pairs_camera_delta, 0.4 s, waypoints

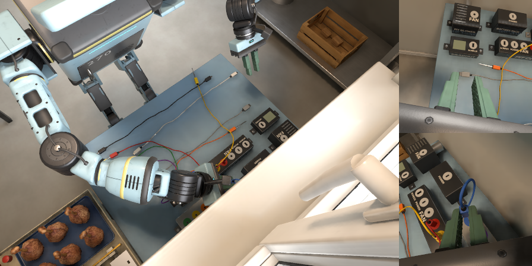R 93 153 856, 66 10 75, 28 89 -36, 12. L 184 -219 955, 29 76 58, -83 50 -24, 22. Base. Camera 991, 3 -39 -92

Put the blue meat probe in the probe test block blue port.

R: position x=-1 y=+11 z=+30 rotation rx=+0.2 ry=+0.0 rz=-0.1 grip=-12 | L: position x=+0 y=+0 z=+0 | base forward=+0 left=+0 turn_left=+0.0
